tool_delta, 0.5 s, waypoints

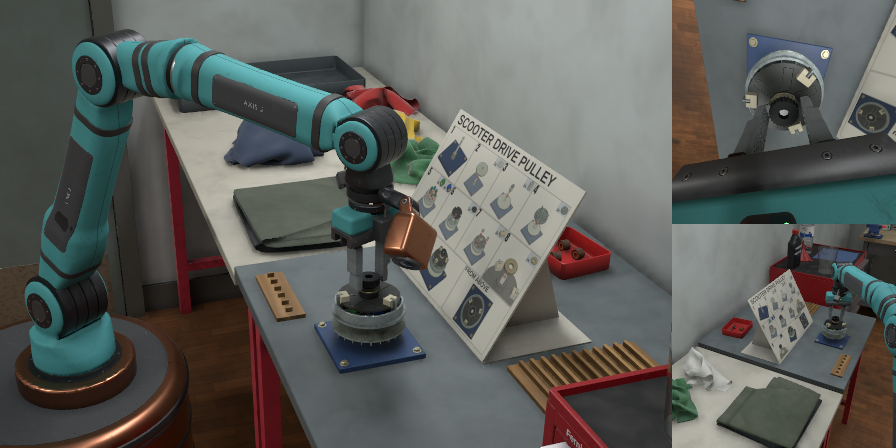R 44 667 1254, -1 100 0, 78 1 63, 40. Base. Camera 786, 0 42 91, 100 1 0

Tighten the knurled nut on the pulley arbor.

R500500500500499362500 B500500500
